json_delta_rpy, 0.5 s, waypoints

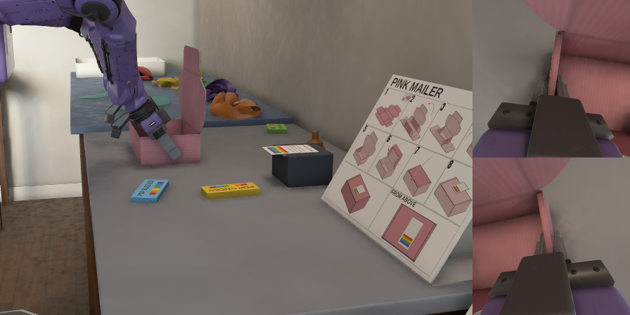R 515 -137 29, 57 -1 -82, -3 -100 0, 14. L 516 97 27, 56 4 -83, -2 -100 -6, 19. Base. Camera 227 -1653 401, 28 93 -24, 96 -29 1

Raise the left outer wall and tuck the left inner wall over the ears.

{"right": {"position": {"x": 3.5, "y": 1.0, "z": 32.6}, "rotation": {"roll": -0.3, "pitch": -0.9, "yaw": 0.5}, "grip": 0.35}, "left": {"position": {"x": 4.1, "y": 0.0, "z": 34.6}, "rotation": {"roll": -3.6, "pitch": -2.0, "yaw": 0.6}, "grip": 0.32}}
